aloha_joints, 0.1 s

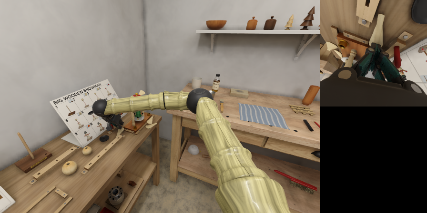R joints 98 34 76 90 64 90 -73, 906 -210 870, 36 -41 -84, 75 66 0, 0. Torso joints 536. Base. Head -31 28. Camera 129 -48 1412, 76 -45 -48, -51 -86 0
[1.706, 0.588, 1.333, 1.568, 1.122, 1.564, -1.283, 0.00, 0.536, 0.000, 0.000, 0.000, -0.537, 0.496]

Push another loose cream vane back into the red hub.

[1.699, 0.596, 1.338, 1.565, 1.136, 1.551, -1.296, 0.00, 0.536, 0.000, 0.000, 0.000, -0.535, 0.497]
